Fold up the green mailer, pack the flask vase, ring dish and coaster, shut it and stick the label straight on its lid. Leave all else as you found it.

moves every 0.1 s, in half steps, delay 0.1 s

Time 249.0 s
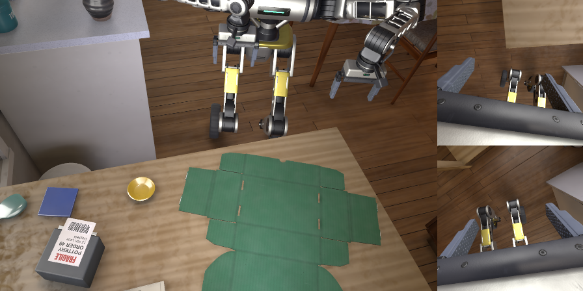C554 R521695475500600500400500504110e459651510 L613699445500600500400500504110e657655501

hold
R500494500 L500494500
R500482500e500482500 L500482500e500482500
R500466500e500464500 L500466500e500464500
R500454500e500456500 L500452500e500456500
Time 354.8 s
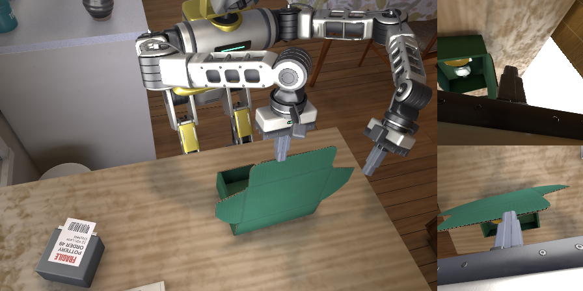C554 R540659359507597479405500470000e473632394 L602688368467579449527456415000e629648467

R488554536
R490564528
R494568519
R495564512
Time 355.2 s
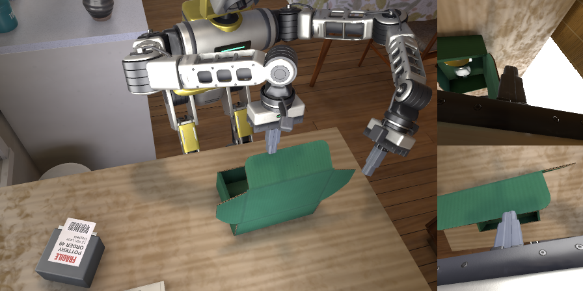C554 R537667368507598479405500469000e465634392 L602688368467579449527456414000e629648467

R499562503
R502560495
R504556486
R503544485
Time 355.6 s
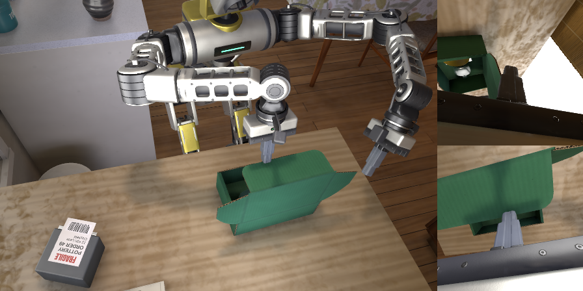C554 R537681369506598480405500469000e463641389 L602688367467579449527456414000e629648467

R501498497e499494503
R496448509e500470513
R496416509
R495412498
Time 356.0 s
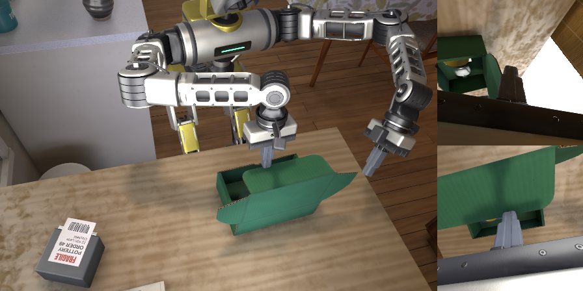C554 R537680368506598480405500469000e463639389 L602688367467579449527456414000e629648467

R478426480504498495500
R453448464507498492500
R428474450510500488500
R418494444511498487500
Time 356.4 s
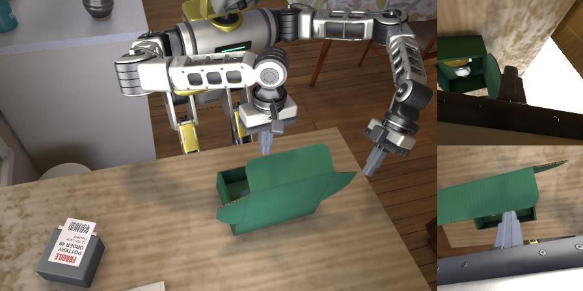C554 R532664365510598483405504469000e461634392 L602688367467579449527456414000e629648467

R416508440514498484500
R420518439516498483500
R427534439517498482500
R437548441518498479500
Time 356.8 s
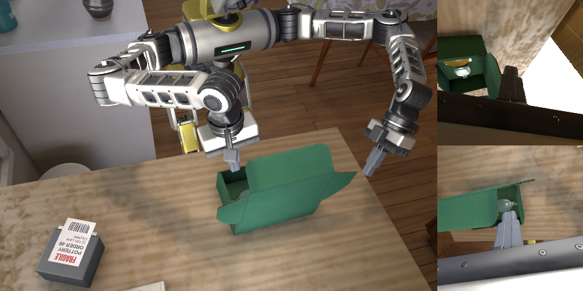C554 R514665352522597493407518469000e446641390 L602688367467579449527456414000e629648467

R454566443517498477500e470546491
R470578448519496476500e485548490
R488582461518496479500
R501574472514498484500
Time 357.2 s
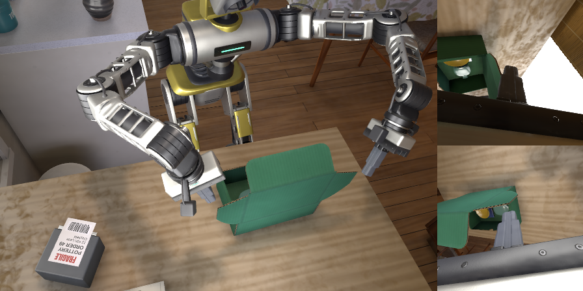C554 R503680338540591510413541471000e440655387 L602688367467579449527456414000e629648467

R506544486507500492500
R503514496
hold
hold
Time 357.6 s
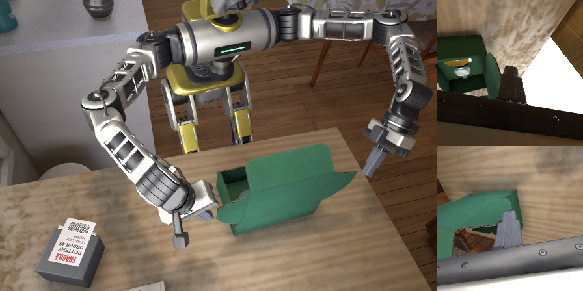C554 R503688336545588515416547473000e440658386 L602688367467579449527456414000e629648467

R510498506 L486500496
R519498515500502500500 L474500494501502502500
R518500520 L473500501
R508500523 L480500513498500501500
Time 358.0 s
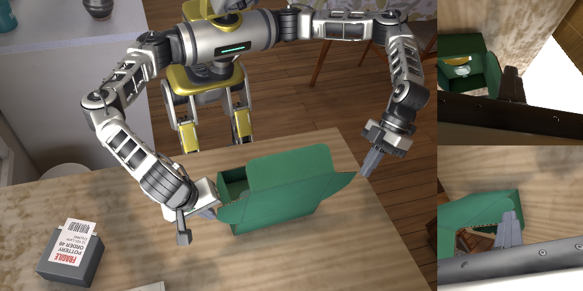C554 R505688337545588514416547473000e440658386 L599688367467579449527456414000e628648466

R502500529503500496500 L483498523497500504500
R503500535502500492500 L477500528498504505500
R506500540502498492500 L470500529498506508500
R511500546504498491500 L463500529498506508500
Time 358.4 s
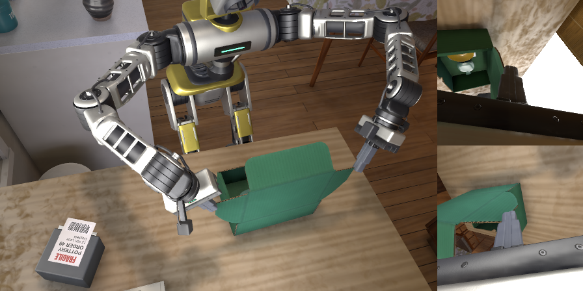C554 R505688343546587514416549474000e434659388 L596688371465579449527456414000e630648470

R517500550503498489500 L456500528498504508500
R524500549503500489500 L452500525498504508500
R530502548503500489500 L450502520497506511500
R537502544503500489500 L448502514497506511500
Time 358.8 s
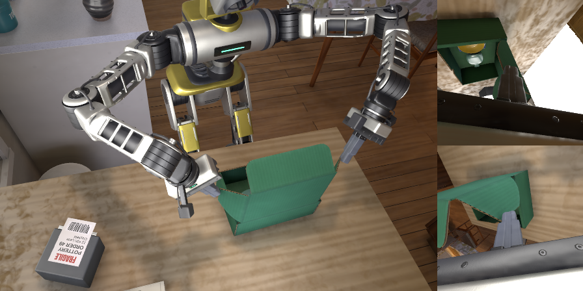C554 R508688353552584516420554475000e428662390 L588688377460575448527456414000e632649475

R542502536504500491500e500502500 L448502505498504508500e496494493
R538502525504498491500e507498496 L457502500499504507500
R504500503501498497500 L496500502501502502500
R464500483500500504500 L538500507500498496500
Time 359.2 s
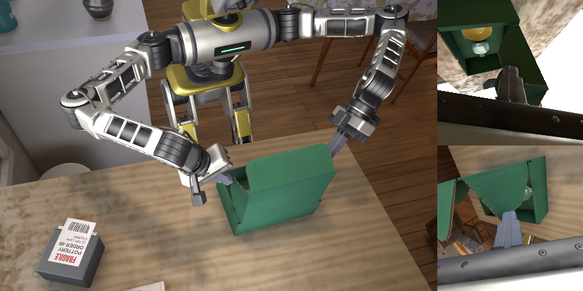C554 R516688360558580518424560476000e427662391 L578689379453572448527456414000e631649474

R444500471498500508500 L563498507501496493500
R439500467498500508500 L569498506502496492500
R443500465498500508500 L565500504503496494500
R451500467498500508500 L561500499502496495500
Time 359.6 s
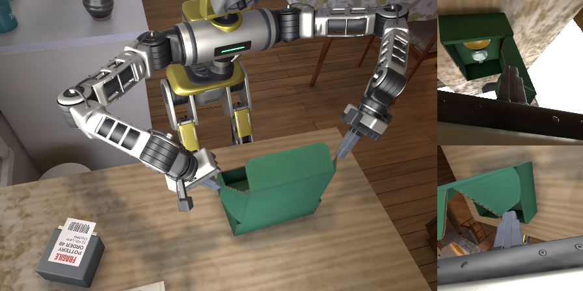C554 R504688354553583517421556475000e424662392 L591688380458575448527456414000e634651479

R477500465 L541500478
R503500462 L520500457501500497500e486492462
R521502464 L500502450499506498500e482492453
R527502470501500497500 L490500451494510497500
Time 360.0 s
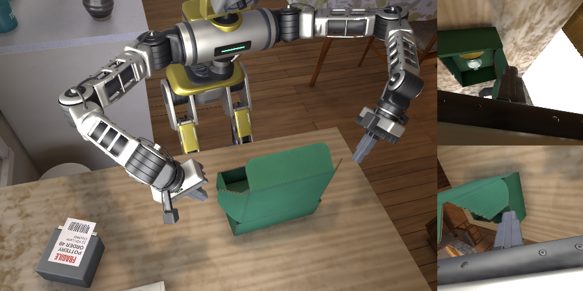C554 R501688346551584516420554474000e429661390 L598688374460576449526456414000e632651473

R532502483502500495500 L479498457491514496500
R536502495502502495500 L473496462490516494500
R537502501501502493500 L470496464488518495500
R535500502501500493500 L471498468489516497500
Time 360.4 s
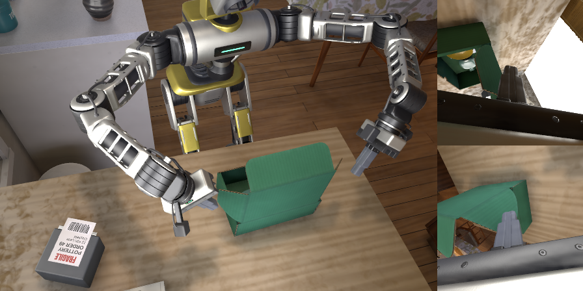C554 R507689343553583517421556475000e434662388 L594688366457574449517451415000e629651466

R521500500 L482500480494510497500
R507500501
hold
hold
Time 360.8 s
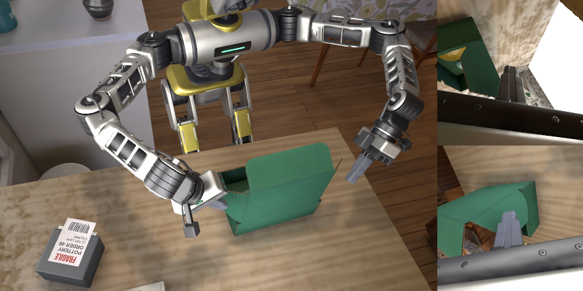C554 R512689344556581518423559475000e436663387 L590688362455573449508446416000e627652461

L502500499500500500540
L500500500500500500540
L500500500500500500530
hold
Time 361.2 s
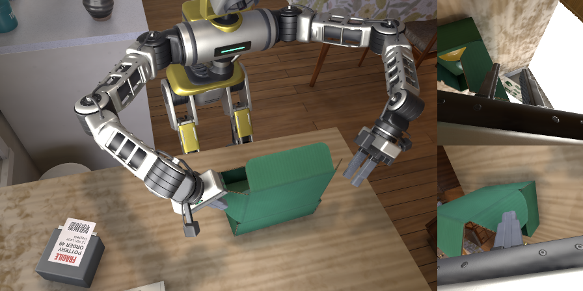C554 R512689344556581517423559475000e436663387 L590688362455573449508446416040e627652461

R501500502 L498500501
R508502516501498497500e494496501 L487500514501498502500
R515502533503496496500 L473500526499496503500
R522500541502496495500 L463498524497498504500
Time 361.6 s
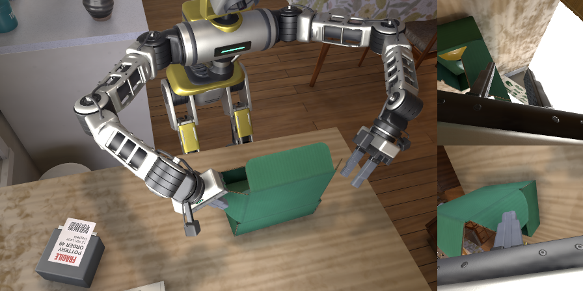C554 R513689345556581518423559475000e435662387 L589688363455573449509446416048e627652462

R526502536502498492500 L458500515498502505500
R533502528502500492500 L455500501499504507500
R536502524502500495500 L457500491498504508500
R521506527 L465504503
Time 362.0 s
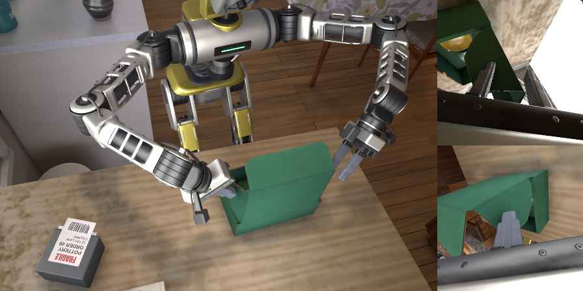C554 R518689352560578520427563475000e433664388 L581688366452570447511445417048e628651464

R502512533 L476508524
R489518540 L482512539
R487526543 L483518545e512494532
R485532544 L483526545
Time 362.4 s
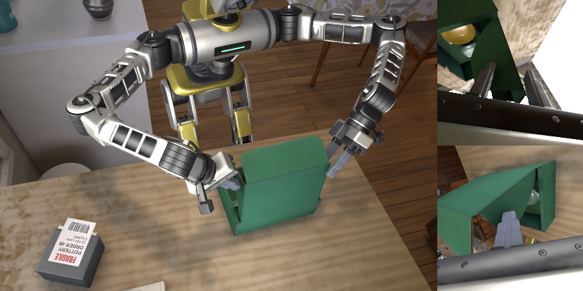C554 R519691359561577520427564475000e429665389 L575689370450569447511445417048e629652466

R487538543e466510518 L483532545
R488542538e472510515 L484540542
R488544533e473510517 L486544537
R490544528e476512515 L488550533
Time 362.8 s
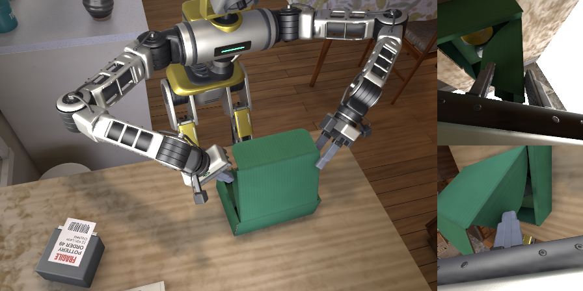C554 R516699368561577520427564475000e422668393 L572695380450568447511444418049e632651473

R494544523 L491552530
R496540518 L494550523
R490536512 L500546518
R473512496 L524520515
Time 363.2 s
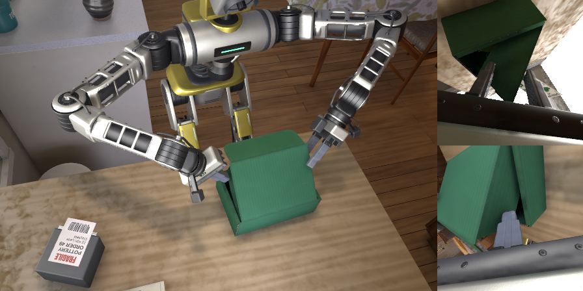C554 R515708374561577520427564475000e418671396 L570705386450568447511444418049e634655476

R454486482 L548490513
R443474474 L561472513
R446474475 L558474512e509504538
R466484484 L537484505
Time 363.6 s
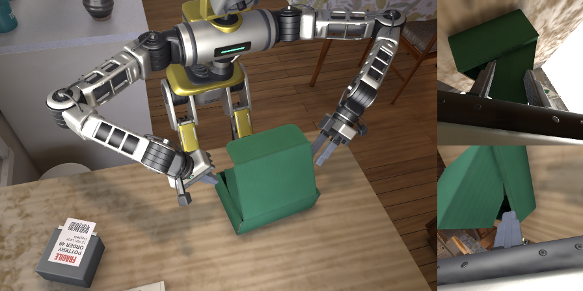C554 R506707371561577520427564475000e413671400 L578705390450569447511445417048e636658483

L513494502
hold
hold
R504484503497500504500 L500494491496514493460
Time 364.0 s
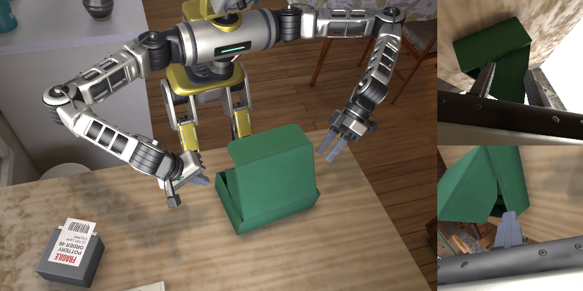C554 R502705369561577520427564475000e411670401 L583703390450569448511445417048e637658486

R507466505494502506500 L500490482495528487460
R510454506491502509500 L500490479493532483460
R510448506488502511500 L500490479493532483500
R511442508488500511500 L501488481493532483500
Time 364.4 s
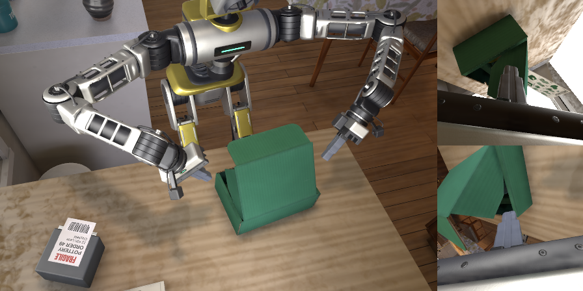C554 R503699369558580517425560473000e412668400 L583701387448571453493442419000e636658481

R511440508489500513500 L501490481492532484500
R512442510489502513500 L501490481492532484500
R514442509488502511500 L501490481493530483500
R519446510490500510500e527462488 L500488479493530483500
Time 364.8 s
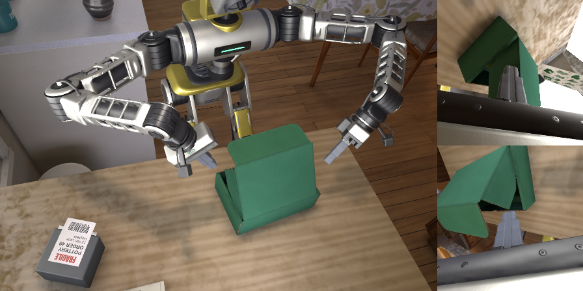C554 R505686371550586508419550469000e417662397 L583699383446575462467440427000e633657473

R524450512490500510500e532458488 L502490478494532485500
R533458514491502509500 L503490480494532485500
R539464518492502506500 L500490479492532484500
R545474521494500506500 L494490476492532484500
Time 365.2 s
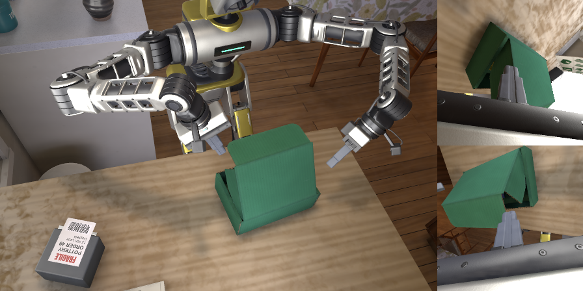C554 R511675374544590501415541466000e424654394 L584697379448580472444442441000e630656465

R550484521 L486490474493530483500
R552494520498500501500 L467492468493528483500e461482448
R552500520 L445494461492526486500e453484441
R552502522 L428498459495518491500e449490443
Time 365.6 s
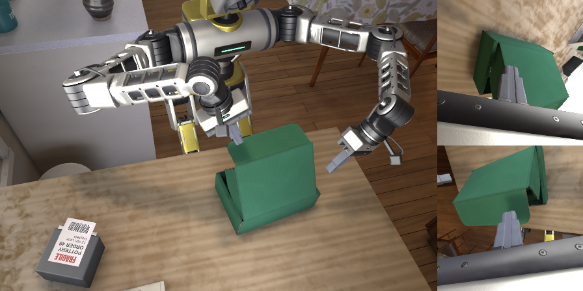C554 R521672378541591498414538465000e433649391 L580695373452585479425447460000e623654455

R550504521 L420504461498508496500e448494446
R546502518 L420504465e451494456
R538502516 L428504471
R523502508 L457502482
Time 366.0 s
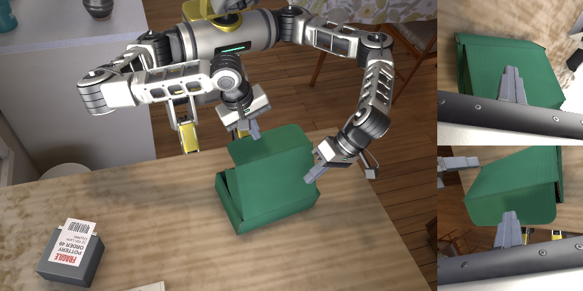C554 R532672383541591498414538465000e442646389 L563695365454587481420450468000e612652443

hold
R501500502
hold
R497502504 L499502503
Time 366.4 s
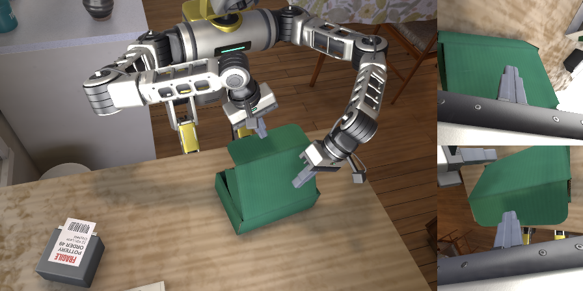C554 R535672384541591498414538465000e444646388 L558695362454587481420450467000e608652440

R490518519 L493510517
R484538538 L489518531
R481550544e472512503 L488518533500498500500
R481554542e472514503 L488518529
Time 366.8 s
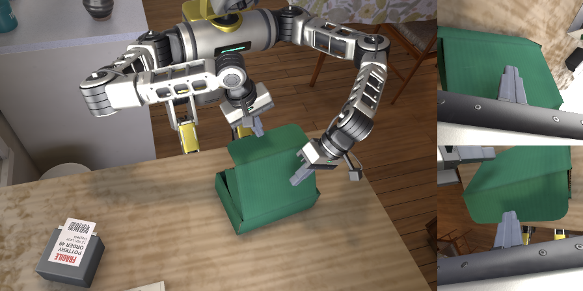C554 R533678390541591498414538465000e440648389 L556698367454586481420450467000e612652443

R484556538500498500500e480518501 L490518524
R487558532e484520500 L491520521
R491554521 L492518515
R495550512 L494514510
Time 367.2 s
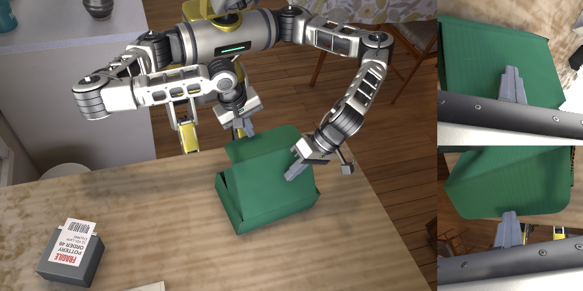C554 R529690397541591498415538464000e436652389 L554701371454586480420450467000e615652446

R500550500 L497510506
R504550491 L497508504
R507544483 L499508503
R508534477 L499506503
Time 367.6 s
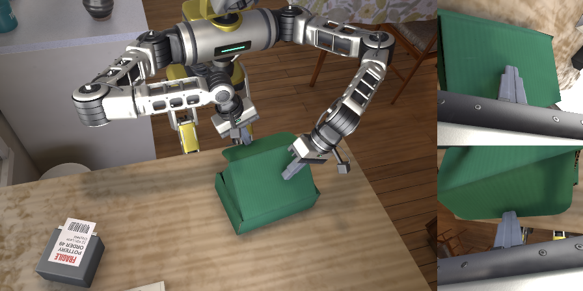C554 R530700397541591498415538464000e436656388 L554703373454586480420450467000e615653446

R509526475 L499508503
R509520475 L497508504
R508516477 L498510505
R507514483 L497514506
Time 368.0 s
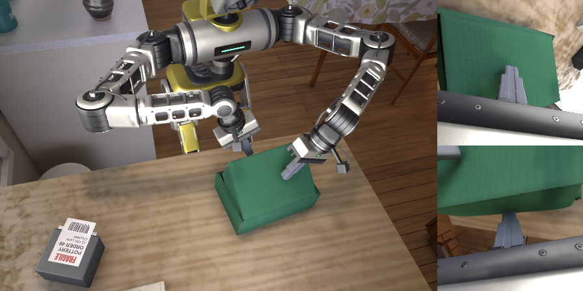C554 R532706392541591498415538464000e437660387 L554704373454586480420449467000e616653446

R504512491 L497516506
R499510498 L497518506
R497508504 L497518506
R498506508 L497520506
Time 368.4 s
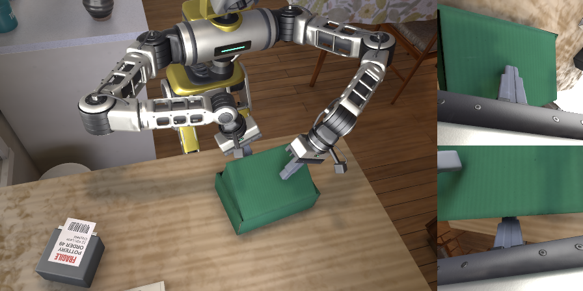C554 R532709391541591498415538464000e438661387 L553706375454586480420450467000e616654447

R498508508 L497522506
R495508507 L498522505
R481494515 L497524504
R463478524e461484516 L497528504
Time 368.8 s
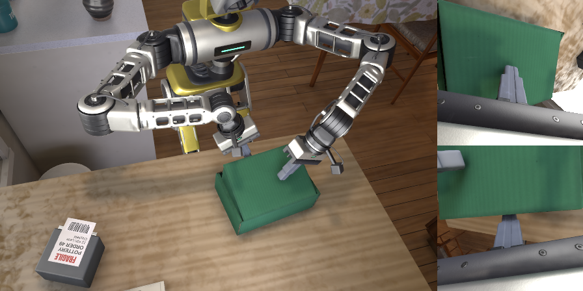C554 R531711393541591498415538464000e437662387 L552709376454586480420450467000e617655447

R446466513 L499528503
R436462495 L500528500
R433464486 L500528500
R442468485 L501526497
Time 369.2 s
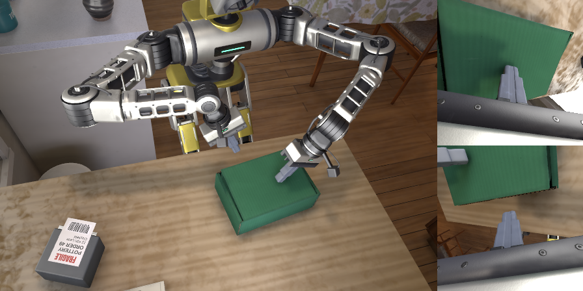C554 R518703395541591498415538464000e422660394 L552715377454586481420450467000e618658447

R465480489 L501518497
hold
hold
hold
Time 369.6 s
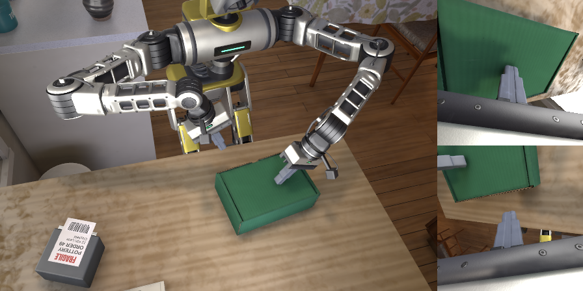C554 R512700393541591498415538464000e418660397 L552717377453586480420449467000e618659447

hold
hold
hold
R501500497
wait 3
R483506477498514496540 L507488501e500484504
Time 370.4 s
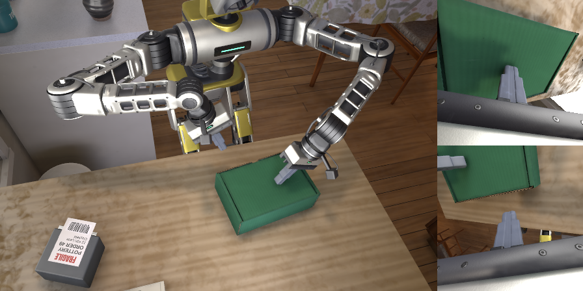C554 R512700393541591498415538464000e418660396 L552717377453586480420449467000e618659447

R466510457495528491540 L515466503e503476510
R457510453496534488540 L516450505
R458510455496536488517 L514450506
R457510453494536489500 L511470503
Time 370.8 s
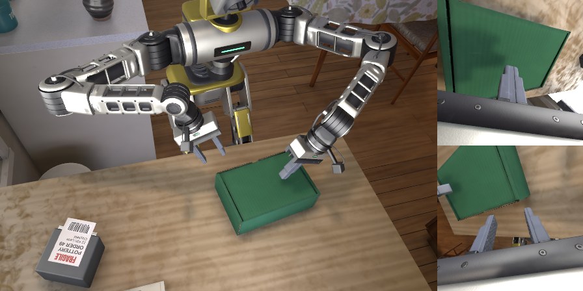C554 R505702385545588487412543481054e411663402 L555709378454586480420450467000e619655449

R455510454494534489500 L503490501
R454510456494534489500
R455510458494534489500
R453510459494534489500
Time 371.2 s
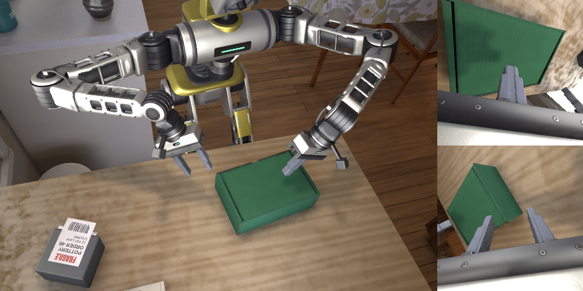C554 R495704375547583471413550502054e402667411 L555707378454586480420450467000e619654450

R452510460494534489500
R451510463494534489500
R450510466494534489500
R449510468494534489500
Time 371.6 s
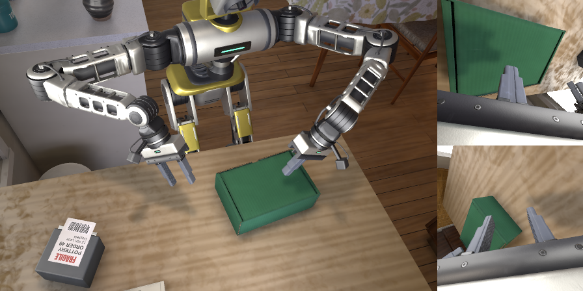C554 R485706366544578456421557522054e396669420 L555707378454586480420450467000e619654450

R447508469493534488500
R446510470494534489500
R445510473494536489500
R444510476494536489500
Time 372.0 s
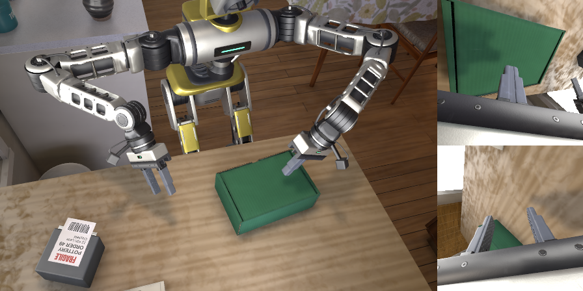C554 R473708360537572442434565538054e392671428 L555707378454586480420450467000e619654450

R445510477496534488500
R443510478496534488500
R441510479494534489500e492510532 Le499500498
R440510485494534489500
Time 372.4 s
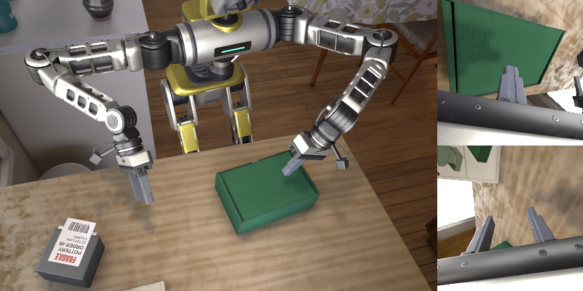C554 R459711354525567430454572552054e389672437 L555707378454586480420450467000e619654450

R440508485494534489500
R439510487494534489500
R438510490494536489500
R437510493494536489500
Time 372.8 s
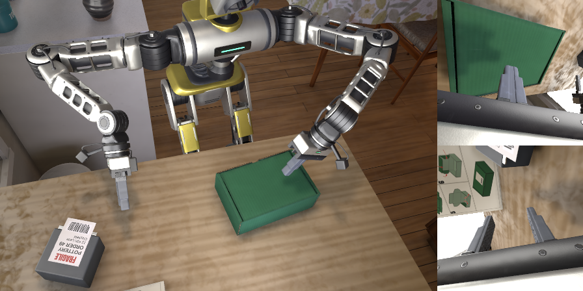C554 R447712351513563423472577558054e388673442 L555707378454586480420450467000e619654450

R437512493494534489500
R435510494494534489500
R435510496494534489500e498510522
R436510498496534488500e499512519
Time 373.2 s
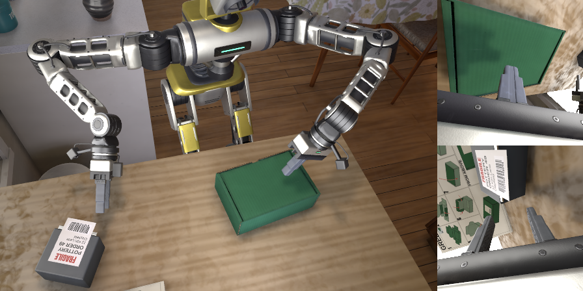C554 R433715350497559419495581559054e387673447 L555707378454586480420450467000e619654450

R442510497496532488500
R463506499497520495500
hold
hold
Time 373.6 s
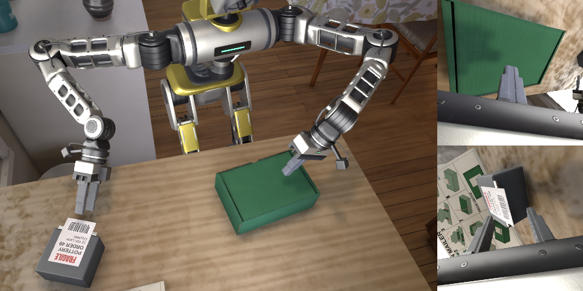C554 R423716350486557419510582556054e387675450 L555707378454586480420450467000e619654450

hold
hold
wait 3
R496500484
R495500469
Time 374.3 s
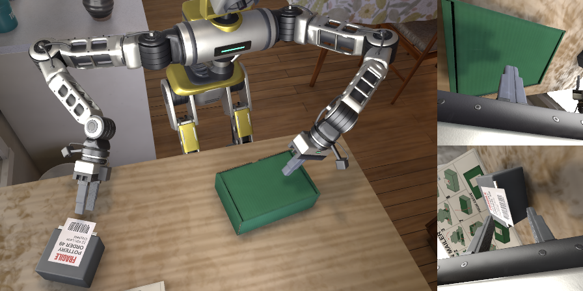C554 R423716349486557419510582556054e387675450 L555707378454586480420450467000e619654450

R496500466
R497500472
R496500475
R495500478
